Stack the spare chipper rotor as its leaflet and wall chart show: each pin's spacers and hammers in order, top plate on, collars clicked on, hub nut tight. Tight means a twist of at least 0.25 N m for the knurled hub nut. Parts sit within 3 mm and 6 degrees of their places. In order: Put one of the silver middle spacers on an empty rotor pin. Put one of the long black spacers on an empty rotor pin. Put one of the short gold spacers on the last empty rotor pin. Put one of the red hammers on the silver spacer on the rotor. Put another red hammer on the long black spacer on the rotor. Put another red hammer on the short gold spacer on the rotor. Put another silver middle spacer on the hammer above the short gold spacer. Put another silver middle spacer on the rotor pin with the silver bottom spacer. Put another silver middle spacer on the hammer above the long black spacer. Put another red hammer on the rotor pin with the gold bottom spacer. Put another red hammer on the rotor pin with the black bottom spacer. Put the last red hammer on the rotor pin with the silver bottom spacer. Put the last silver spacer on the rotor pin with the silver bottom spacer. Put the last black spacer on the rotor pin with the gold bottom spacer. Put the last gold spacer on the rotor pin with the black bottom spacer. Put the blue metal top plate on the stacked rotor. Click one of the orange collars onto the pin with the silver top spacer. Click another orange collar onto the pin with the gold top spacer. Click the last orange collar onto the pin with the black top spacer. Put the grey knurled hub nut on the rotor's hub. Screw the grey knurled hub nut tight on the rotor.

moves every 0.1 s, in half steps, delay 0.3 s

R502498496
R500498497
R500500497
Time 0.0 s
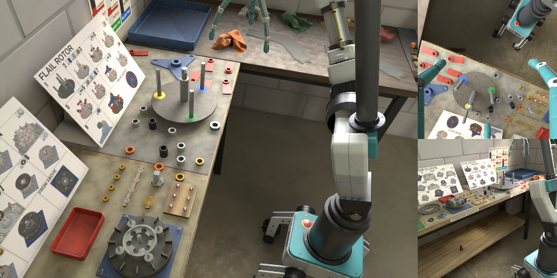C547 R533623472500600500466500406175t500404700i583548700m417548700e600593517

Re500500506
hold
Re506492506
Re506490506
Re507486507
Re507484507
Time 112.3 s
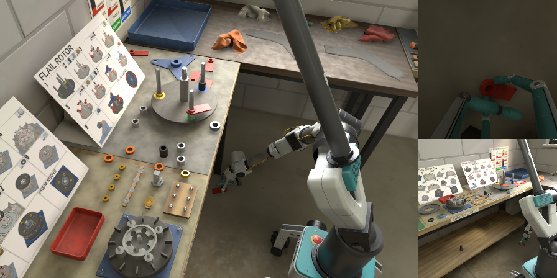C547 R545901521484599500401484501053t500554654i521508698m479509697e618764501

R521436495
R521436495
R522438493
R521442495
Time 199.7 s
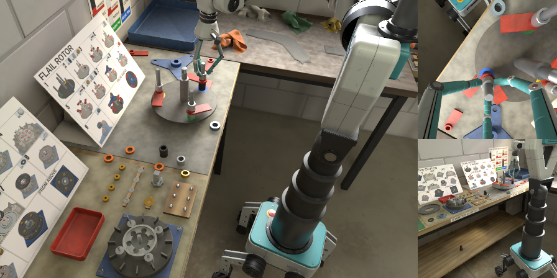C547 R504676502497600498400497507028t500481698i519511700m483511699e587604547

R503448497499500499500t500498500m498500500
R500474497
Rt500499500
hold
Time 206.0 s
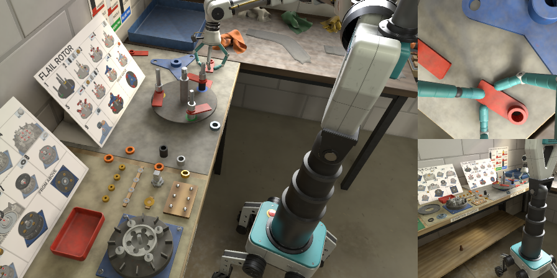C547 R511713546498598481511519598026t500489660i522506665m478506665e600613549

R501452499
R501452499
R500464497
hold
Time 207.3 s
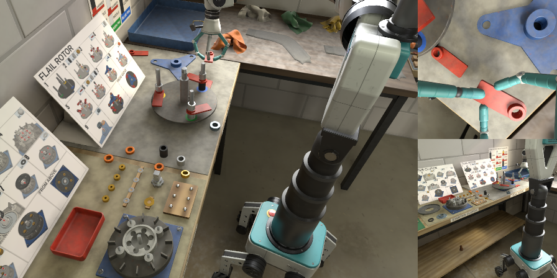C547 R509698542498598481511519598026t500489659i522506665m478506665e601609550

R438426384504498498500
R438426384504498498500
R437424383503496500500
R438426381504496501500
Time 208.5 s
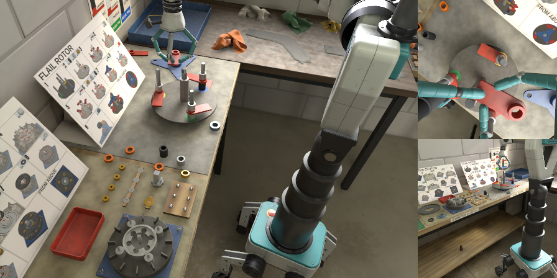C547 R476666484500599489506511599026t500489659i522506665m478506665e558599533

hold
hold
hold
R491500510
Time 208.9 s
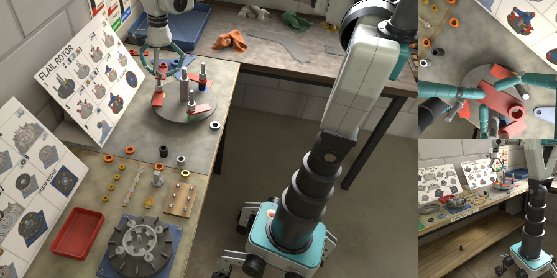C547 R468670470500600491505509599026t500489659i522506665m478506665e547600523

R480504519503498500500
R473508524
R475512521
R484516515
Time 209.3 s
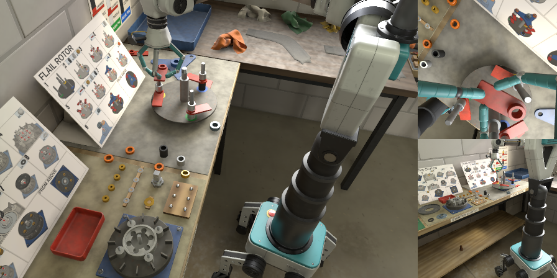C547 R467670470500600491505509599026t500489659i522506665m478506665e547601523

R493518507501500501500
R500520500
R500518497
R500512497
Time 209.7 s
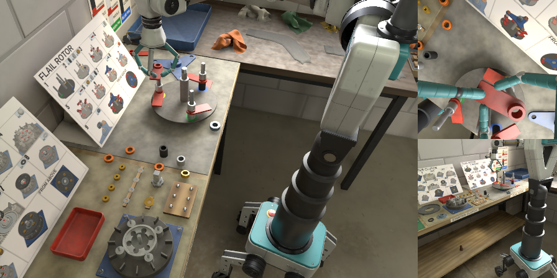C547 R463673474500600492505508600026t500489659i522506665m478506665e545602521

hold
hold
hold
R503518497
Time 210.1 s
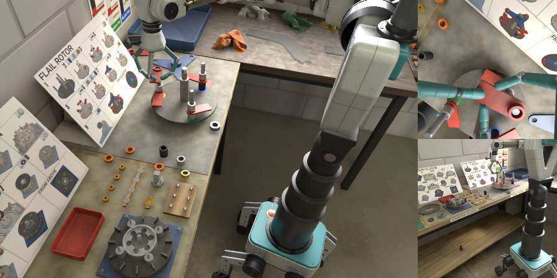C547 R463676474500600492505508600026t500489659i522506665m478506665e545604521

R503538497
R503560497
R500564497e498526493
R500554497e500522494
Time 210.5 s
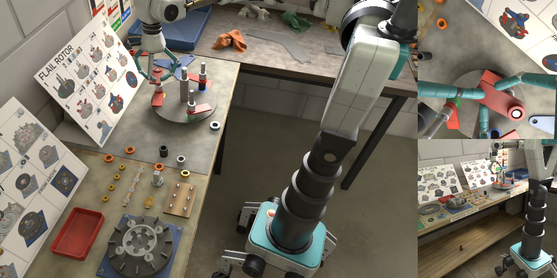C547 R463678474499600492505508600026t500489659i522506665m478506665e545604521

R503538497501500501500
R503520497
hold
hold
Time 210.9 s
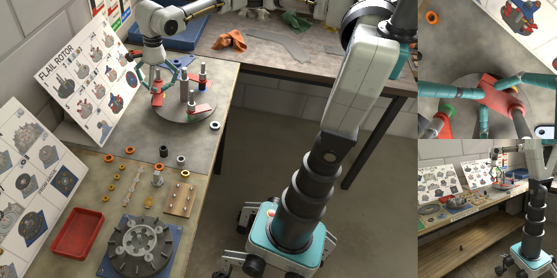C547 R463689474500600492505508600026t500489659i522506665m478506665e545609520

hold
Rt500499501i484495493m516495493
Rt500495502i489498495m511498495
Rt500487506i498503500m502503500
Rt500483507i505507502m495507502
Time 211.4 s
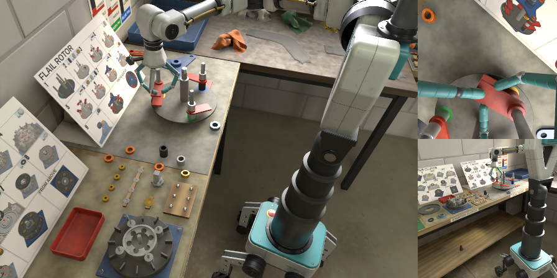C547 R463691474499600493505507600026t500489660i522506665m478505665e546610520

Rt500485506i505508502m494508502
R501492499t500493502i504507501m496508501
R501472499t500499500m500504500
R503446500500498500500i500501500
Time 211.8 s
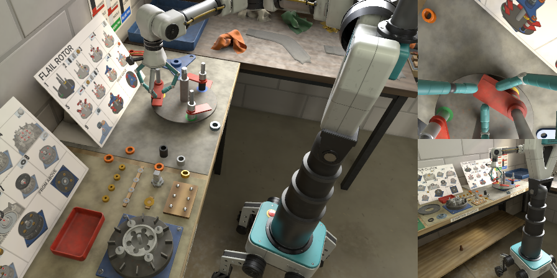C547 R463691474499600493505507600041t500473666i524510667m475510667e546610520

R509410505501486501500
R519386518503470500500
R534390534506444503500e524440533
R548410549507420501500
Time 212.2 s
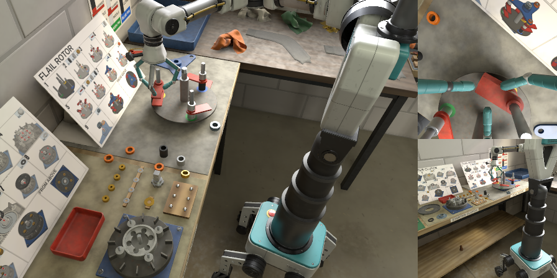C547 R463686474499600493504507600048t500470667i527515667m474515667e546608521

R559434560510402501500
R564450566508396500500
R564466566508396500500
R561480564508396497500e554486541
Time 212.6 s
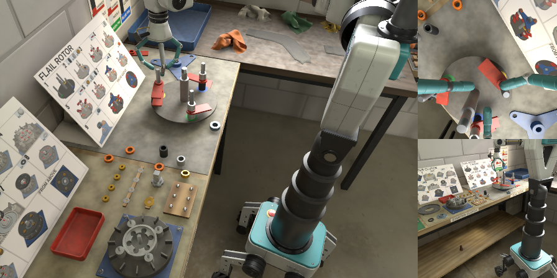C547 R469669481499600496469504595048t500470667i527515667m474515667e550599526

R558494561510394495500e551488536
R555502556508394494500e551492533
R556506557507394493500
R558510558508396491500
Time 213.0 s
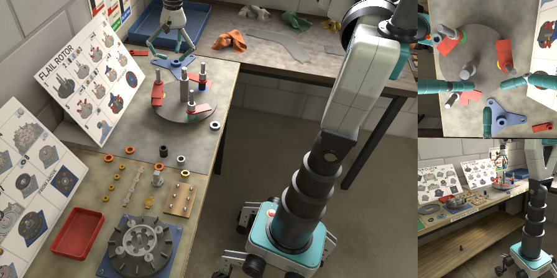C547 R480663493500600501420500560048t500470667i527515667m474515667e559596534

R558510558508396491500
R556512557507396490500
R552510553506394487500e549498523
R549514550506396487500e546496521
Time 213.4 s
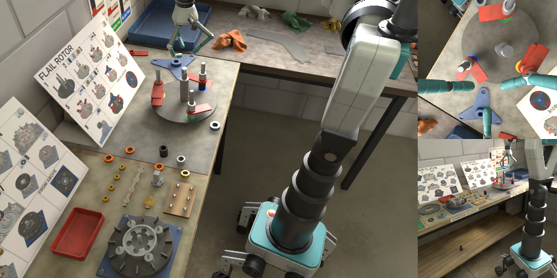C547 R489665504502600506400502501048t500470667i527515667m474515667e569595540

R552532556506406487500
R558556561506416487500
R559590560505420486500
R552618550505420486500
